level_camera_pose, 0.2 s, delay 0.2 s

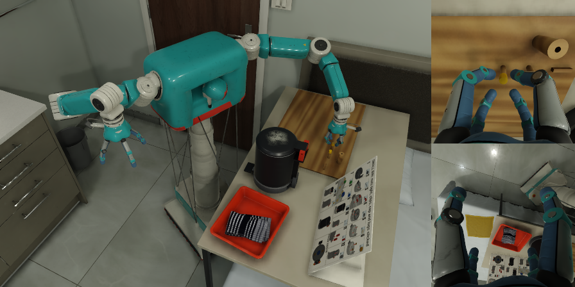R -326 789 789, 0 100 0, 81 0 59, 126, tips 0 -73 123, 72 0 123, 0 72 123, -72 0 123. L 527 1167 1200, 0 100 0, 31 0 -95, 34, tips 0 24 123, 24 0 123, 0 -24 123, -23 0 123. Base. Camera 1239, -2 70 72, 100 3 0
R418697447500600500581500559126t500500500i500500500m500500500r500500500 L632792550500600500531500405034t500500500i500500500m500500500r500500500 B500500500

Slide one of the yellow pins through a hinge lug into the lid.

L632795550500600500531500405034
